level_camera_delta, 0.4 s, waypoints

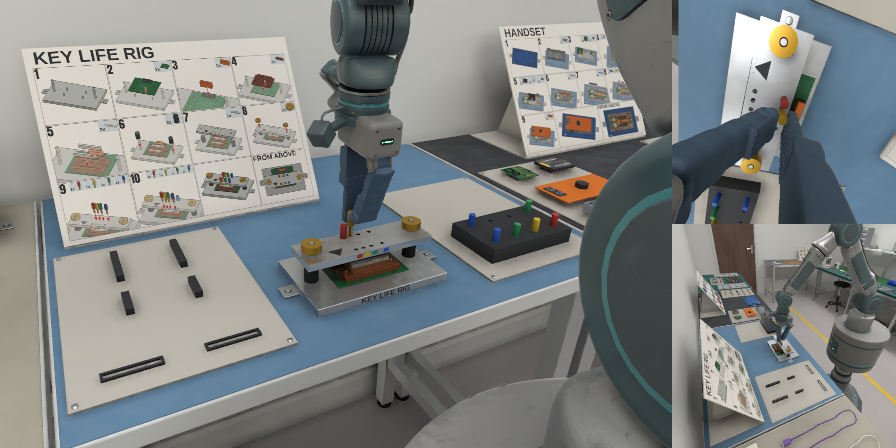R 35 315 652, -2 100 4, -46 -4 89, 8. Base. Camera 396, 1 45 89, 100 -2 0

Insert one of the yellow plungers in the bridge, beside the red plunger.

R500513500500500500497 B500500500
